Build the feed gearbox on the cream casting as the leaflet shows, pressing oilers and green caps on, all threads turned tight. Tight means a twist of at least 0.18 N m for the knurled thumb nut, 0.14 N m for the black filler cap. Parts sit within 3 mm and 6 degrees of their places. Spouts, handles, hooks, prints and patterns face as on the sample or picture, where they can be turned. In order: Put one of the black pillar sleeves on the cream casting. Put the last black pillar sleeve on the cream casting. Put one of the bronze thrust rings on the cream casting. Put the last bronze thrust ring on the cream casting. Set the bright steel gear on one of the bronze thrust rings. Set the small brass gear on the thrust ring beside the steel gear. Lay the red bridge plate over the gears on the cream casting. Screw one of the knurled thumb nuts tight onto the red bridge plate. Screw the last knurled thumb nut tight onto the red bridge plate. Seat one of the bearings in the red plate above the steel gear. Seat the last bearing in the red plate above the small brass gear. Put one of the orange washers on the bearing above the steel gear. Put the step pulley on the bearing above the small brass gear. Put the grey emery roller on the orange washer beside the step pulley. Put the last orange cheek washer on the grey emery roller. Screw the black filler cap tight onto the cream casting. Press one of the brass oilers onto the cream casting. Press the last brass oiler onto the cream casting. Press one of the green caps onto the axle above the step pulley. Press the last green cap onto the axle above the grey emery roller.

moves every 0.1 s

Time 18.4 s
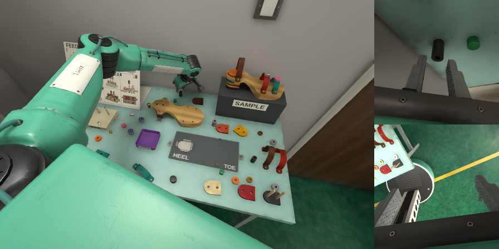C552 R642543279501600499589499454110e646518192 L491662429474591533421500439030e435571361 E527552

L499515499e509507500
L500508499
L500502499
hold
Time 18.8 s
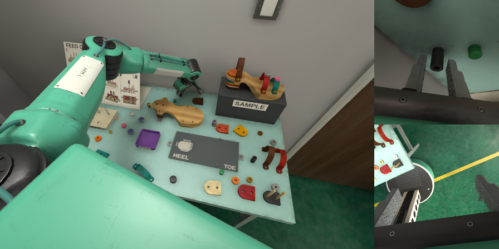C552 R642543279501600499589499454110e646518192 L491665429474591534421500439030e437572361 E527552

L499499499500501500470
hold
hold
hold
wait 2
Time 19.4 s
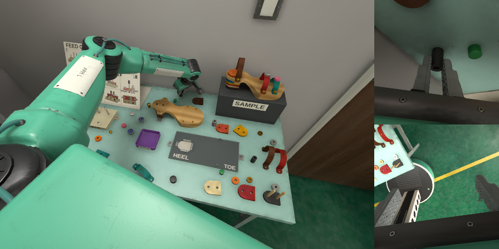C552 R642543279501600499589499454110e646518192 L491665429474591534420500440016e437572361 E527552

L499485499
L498470499
L496456498500498499500
L491451495500497500500
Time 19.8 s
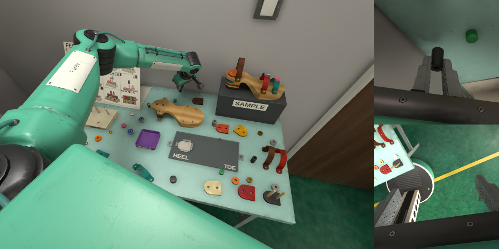C552 R642543279501600499589499454110e646518192 L490654428474591534421500439016e433567361 E527552

L483451492500494500500e480474498
Re500499503 L473458488500491500500e475476496
L463468484499488500500e469484493
L455478480499486500500e464489490
